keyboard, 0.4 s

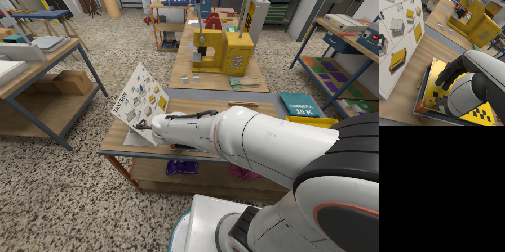R -66 604 436, -2 100 8, 25 -7 97, 27, tips 16 46 175, 33 94 178, 9 94 178, -14 57 94, -30 55 84. Base. Head 11 51. Camera 708, 0 78 63, 100 0 0

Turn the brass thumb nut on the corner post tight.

> a20 s3 z13 thumb 5 -5 1
